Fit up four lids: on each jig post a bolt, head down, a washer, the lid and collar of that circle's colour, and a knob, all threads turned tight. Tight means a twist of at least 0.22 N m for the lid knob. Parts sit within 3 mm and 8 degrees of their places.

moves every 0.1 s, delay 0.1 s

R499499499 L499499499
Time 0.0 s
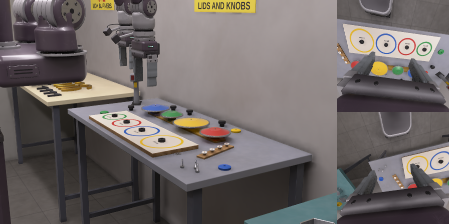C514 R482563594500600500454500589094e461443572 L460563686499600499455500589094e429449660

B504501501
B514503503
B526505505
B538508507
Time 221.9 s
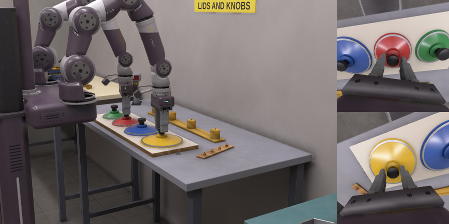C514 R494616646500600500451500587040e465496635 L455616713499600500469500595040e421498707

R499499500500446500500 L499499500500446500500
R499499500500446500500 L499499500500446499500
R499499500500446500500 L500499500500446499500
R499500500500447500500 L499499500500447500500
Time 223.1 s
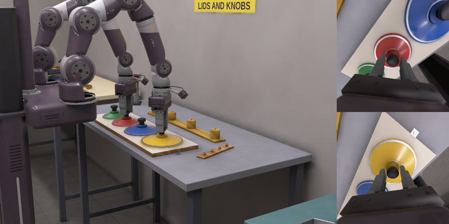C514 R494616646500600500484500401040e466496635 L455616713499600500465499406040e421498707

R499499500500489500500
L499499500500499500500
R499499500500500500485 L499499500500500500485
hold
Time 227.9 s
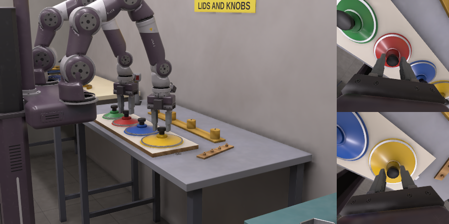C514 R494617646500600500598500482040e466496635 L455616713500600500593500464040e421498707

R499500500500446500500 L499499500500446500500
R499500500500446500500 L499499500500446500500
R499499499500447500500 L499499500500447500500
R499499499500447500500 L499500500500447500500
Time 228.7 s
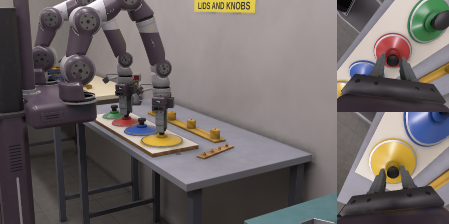C514 R494617646500600500511500599040e466496635 L455616713499600500530500595040e421498707

R499499500500447499500 L499499500500447500500
R499499500500446499500 L499500500500447500500
R499499500499447500500 L499500500500447500500
R499499500499447500500 L500499500500446500500
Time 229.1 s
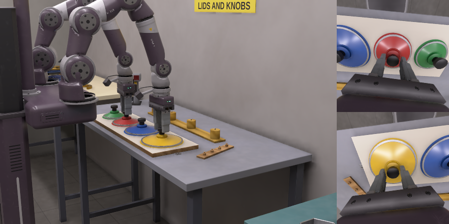C514 R494617646500600500434500575040e466496635 L454616713499600500450500587040e421498707

R499500500500446500500 L500499500500446500500
R499499500500446500500 L499499499500447500500
R499499500500447500500 L499499499500447500500
R499499500500447500500 L499499500500447500500
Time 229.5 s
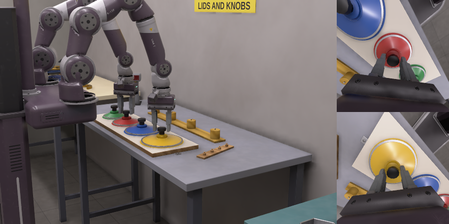C514 R494617646500600500400500502040e466496635 L455616713499600500403499522040e421498707

R499499500500447499500 L499500500501446499500
R499499500500446499500 L499500500501446499500
R499500499500447500500 L499499500500447500500
R499500500500447500500 L499499500500447500500
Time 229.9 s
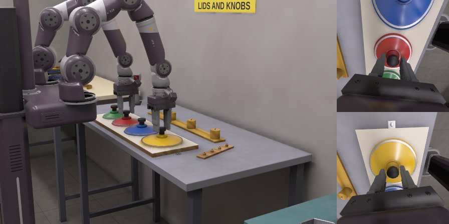C514 R494617646500600500430500429040e466496635 L455616713499600500417500444040e421498707

R499499500500446500500 L499500500500446500500
R499499500500450499500 L499499500500450500500
R500499500500469499500 L499499500500469500500
hold
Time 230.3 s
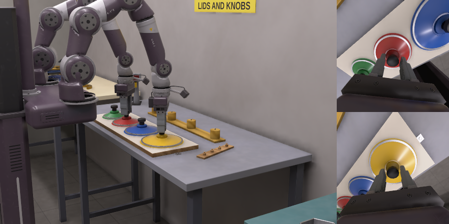C514 R494617646500600500502500400040e466496635 L455616713499600500483500401040e421498707

R499499500500499500500
R499499500500500500485 L499499500500500500485
hold
L499500500
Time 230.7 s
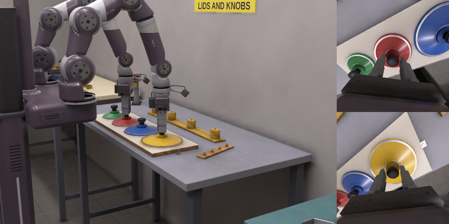C514 R494617646500600500512500401035e466496635 L455616713499600500492500400032e421498707

hold
R499500500500504500500 L499500500500504500492
R499500500500523500492 L499500500500523500500
R499501500500543500500 L499501500500543499500
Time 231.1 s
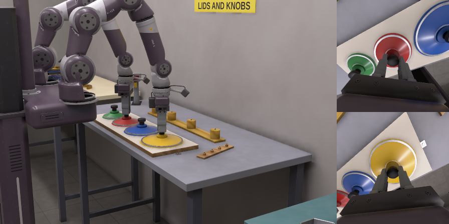C514 R494617646500600500510500400031e466496635 L455616713499600500490500401031e421498707

R499502500500552500500 L499502500500552499500
R499502500500554500500 L500503500500553500500
R499503500500554500500 L500503500500554500500
R499503500500554500500 L500503500500555500500
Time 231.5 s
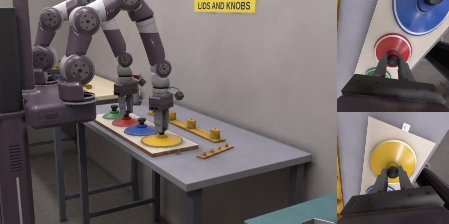C514 R494617646500600500441500419031e466496635 L454616713499600500426499432031e421499707

R499503500500554500500 L500503500500555500500
R500503500501554500500 L500503500500554500500
R500503500501554500500 L500503500500553500500
R500503500500553501500 L500503500500553500500
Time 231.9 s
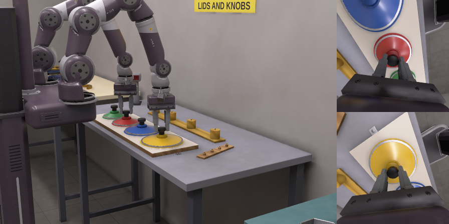C514 R494617646501600500401501489031e466496635 L454616713499600500400499509031e421499707

R500503500500554501500 L500503500500554500500
R500503500500555500500 L500503500500554500500
R500503500500554500500 L500503500500554500500
R500503500500553500500 L500503500500554500500
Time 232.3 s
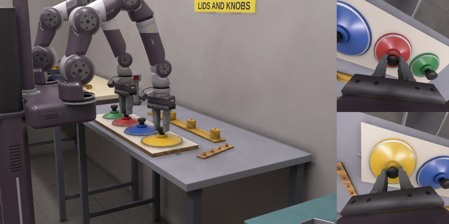C514 R494617646500600500424500565031e466496635 L454616713499600500438499579031e421499707

R500502500500554500500 L500503500500554501500
R500502500500554500500 L500503500500554501500
R500502499500554500500 L499503500500554500500
R500502499500554499500 L499503500500553500500
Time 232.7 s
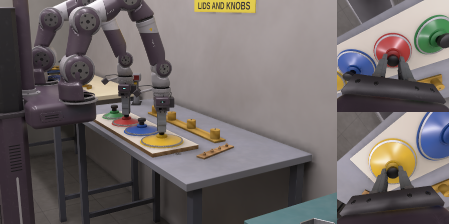C514 R494617646500600500496500600031e466496635 L455617713499600500517500599031e421499707

R500502499500554499500 L499503500500553500500
R500502499500554500500 L499503500500554500500
R500502499500553500500 L499503500500554500500
R500502499500553500500 L499503500500554500500
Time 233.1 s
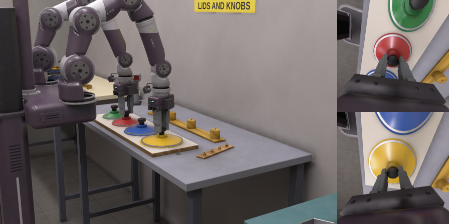C514 R494617646500600500571500571031e466496635 L455617713499600500583501555031e421499707

R499502499500555500500 L499502500500554500500
R499502499499554500500 L499502500500553500500
R499502499499554500500 L499502500500554500500
R499502499500554500500 L499502500500554500500
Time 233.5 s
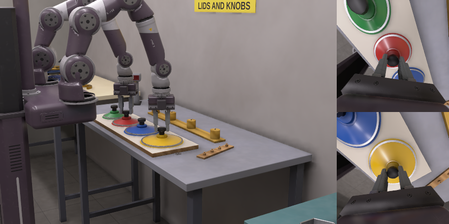C514 R494617646500600500600500496031e466496635 L455617713499600500597501477031e421499707

R499502499500554500500 L499502500500554500500
R499502499500550500500 L499502500500550500500
R499502500500531500500 L499502500500531500500
hold
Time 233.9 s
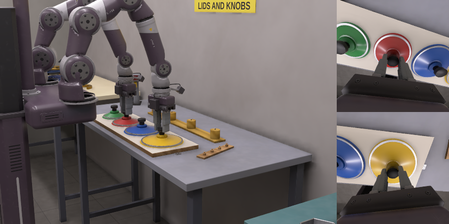C514 R494617646500600500567500426031e466496635 L455617713499600500551500414031e421499707

hold
hold
R499501500500500500510 L499501500500500500510
R499499500500497500509 L499500500500496500509
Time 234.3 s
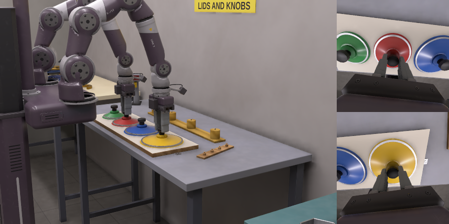C514 R494617646500600500560500420031e466496635 L455617713499600500543500410031e421499707

R499498500500477500500 L500499500501477500500
R499498499500457500500 L499498500501457500500
R499499499500449500500 L499499500500449499500
R499500500499446500500 L499499500500446499500
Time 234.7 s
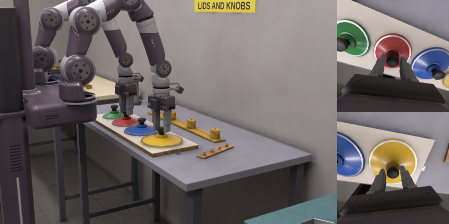C514 R494617646500600500583500444040e466496635 L455617713499600500570501429040e421499707

R499500500499446500500 L499499500500446500500
R499499500500446500500 L499500500500446500500
R499499500500447500500 L499500500500447500500
R499499500500446500500 L499499499500446500500
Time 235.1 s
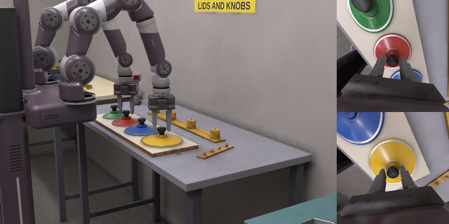C514 R494617646500600500597500523040e466496635 L455617713499600500600501503040e421498707

R499500500500447500500 L499499500500447500500
R499500500500447500500 L499500500500447500500
R499499500500446500500 L499500500500446500500
R499499500500446500500 L499499500500446500500
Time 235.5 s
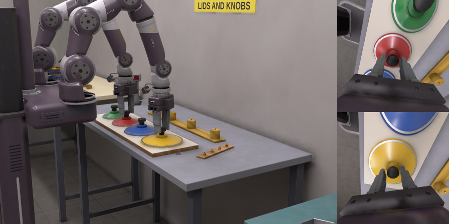C514 R494617646500600500549500587040e466496635 L455617713499600500565500576040e421498707

R499499500500447500500 L499499500500447500500
R499499500500447500500 L499499500500447500500
R500499500499447500500 L499500500500447500500
R500500500499447499500 L499500500500447500500
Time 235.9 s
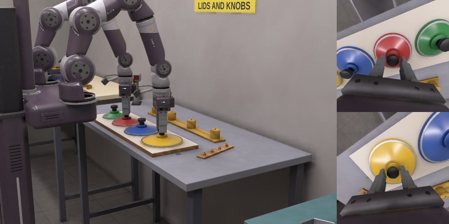C514 R494617646500600500469500595040e466496635 L455616713499600500489500599040e421498707

R499500500500446500500 L499499500500446500500
R499499500500446500500 L499499500500446500500
R499499500500446500500 L499499500500446500500
R499499500500446500500 L499500500500447499500
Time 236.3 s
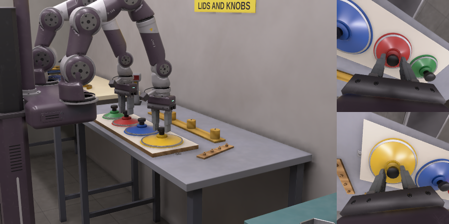C514 R494617646500600500409500542040e466496635 L455617713499600500420499560040e421499707

R499499500500447500500 L500500500500447499500
R499499499500447499500 L499499499500447500500
R499499499500447499500 L499499499500446500500
R499499500500446500500 L499499500500446500500
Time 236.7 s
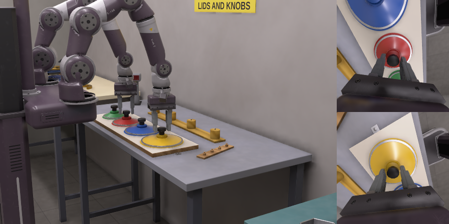C514 R494617646500600500407500463040e466496635 L455617713499600500402499482040e421499707

R499499500499446500500 L499499500500446500500
R499500500500446499500 L499500500500446500500
R499500500500447500500 L499500500500447500500
R499499500500451500500 L499499500501451500500
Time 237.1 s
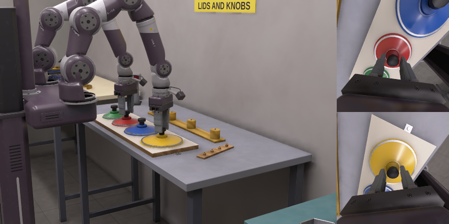C514 R494617646500600500465500406040e466496635 L455617713499600500447499415040e421499707

R499499500500469500500 L499499500501469500500
hold
hold
R499499500500500500485 L500499500500500500485
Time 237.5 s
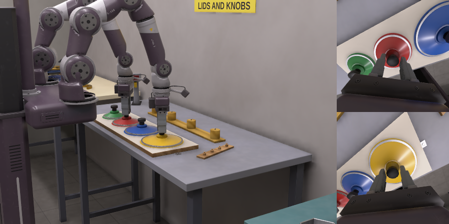C514 R494617646500600500512500401040e466496635 L454617713499600500492500400040e421499707

hold
hold
L499500500
R500499500500504499492 L499500500500504499492
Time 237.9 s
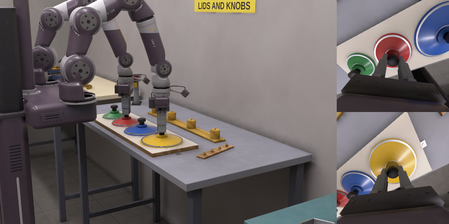C514 R494617646500600500512500401031e466496635 L455617713499600500492500400032e421499707

R500500500500523499500 L499500500500523499500
R500501500500543500500 L499501500500543500500
R500502500500552500500 L500502500500552500500
R500502500500554499500 L500503500500554500500
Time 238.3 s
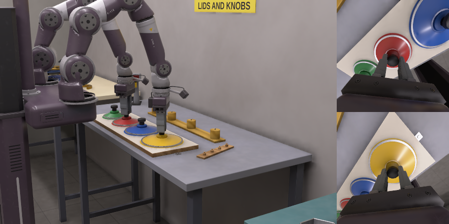C514 R494617646500600500478500402031e466496635 L454617713499600500459500409031e421499707

R500503500500554499500 L499503500500554500500
R500504500500554500500 L499504500500554500500
R500504500500555500500 L500505500500554501500
R500505500500554500500 L500505500500553501500
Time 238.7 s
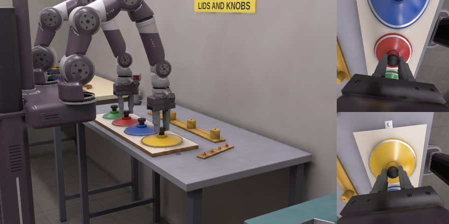C514 R494617646500600500413500450031e466496635 L454617713500600500405500468031e421499707

R500505499500553500500 L499506500500554500500
R500505499500554500500 L499506500500554500500
R500505499500555500500 L500506500500554501500
R500505499500554500500 L500506500500554501500
